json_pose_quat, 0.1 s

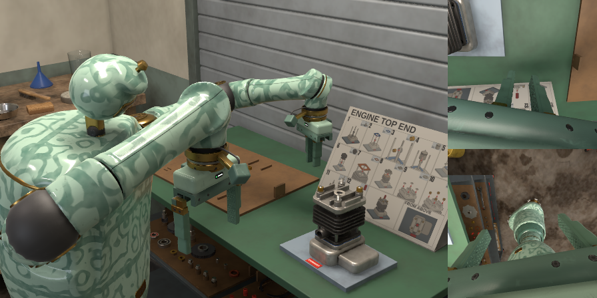R 400 -231 346, 0 0 -100, -44 -90 0, 110. L 497 441 195, 0 -1 -100, -60 80 -1, 24. Base. Camera 647 -1035 833, -24 89 -38, 97 25 -3
{"right": {"position": [0.400, -0.231, 0.346], "rotation": [0.000, 0.974, -0.226, -0.001], "gripper": 0.110}, "left": {"position": [0.497, 0.441, 0.195], "rotation": [0.001, -0.315, 0.949, -0.003], "gripper": 0.024}, "base": [0.000, 0.000, 0.000]}

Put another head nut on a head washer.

{"right": {"rotation": [0.001, 0.974, -0.226, 0.000]}, "left": {"position": [0.459, 0.487, 0.174], "rotation": [-0.002, -0.531, 0.847, 0.001]}}
